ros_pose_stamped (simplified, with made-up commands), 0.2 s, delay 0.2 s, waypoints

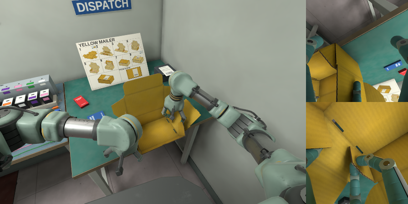R 548 -264 855, 14 2 -99, 86 50 13, 41, tips 0 -71 147, 7 3 142, -7 -2 141. L 423 -11 887, 36 5 -93, -14 99 0, 131, tips 0 74 146, 64 -37 147, -63 -36 146. Base. Head -18 44. Camera 104 -26 1430, 68 -22 -69, -31 -95 0
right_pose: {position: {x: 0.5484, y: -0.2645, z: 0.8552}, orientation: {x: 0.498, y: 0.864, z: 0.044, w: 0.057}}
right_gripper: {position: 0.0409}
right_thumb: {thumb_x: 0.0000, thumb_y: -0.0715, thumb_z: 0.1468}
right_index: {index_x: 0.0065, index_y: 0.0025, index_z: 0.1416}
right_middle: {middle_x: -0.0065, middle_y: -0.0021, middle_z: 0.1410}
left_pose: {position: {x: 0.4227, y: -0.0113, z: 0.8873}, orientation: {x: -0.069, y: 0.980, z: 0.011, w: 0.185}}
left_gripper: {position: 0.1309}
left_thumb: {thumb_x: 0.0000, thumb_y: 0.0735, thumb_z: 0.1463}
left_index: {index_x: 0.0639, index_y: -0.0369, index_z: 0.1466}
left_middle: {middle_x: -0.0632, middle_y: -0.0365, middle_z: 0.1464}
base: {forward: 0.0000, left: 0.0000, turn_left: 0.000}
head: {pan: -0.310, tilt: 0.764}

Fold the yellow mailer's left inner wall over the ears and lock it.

right_pose: {position: {x: 0.5440, y: -0.2652, z: 0.8412}, orientation: {x: 0.600, y: 0.797, z: 0.051, w: 0.050}}
right_gripper: {position: 0.0260}
right_thumb: {thumb_x: 0.0000, thumb_y: -0.0714, thumb_z: 0.1469}
right_index: {index_x: -0.0043, index_y: -0.0016, index_z: 0.1350}
right_middle: {middle_x: 0.0039, middle_y: -0.0007, middle_z: 0.1365}
left_pose: {position: {x: 0.4261, y: -0.0334, z: 0.8873}, orientation: {x: -0.068, y: 0.980, z: 0.011, w: 0.185}}
left_gripper: {position: 0.1316}
left_thumb: {thumb_x: 0.0000, thumb_y: 0.0743, thumb_z: 0.1461}
left_index: {index_x: 0.0633, index_y: -0.0362, index_z: 0.1461}
left_middle: {middle_x: -0.0632, middle_y: -0.0375, middle_z: 0.1474}
base: {forward: 0.0001, left: -0.0001, turn_left: 0.000}
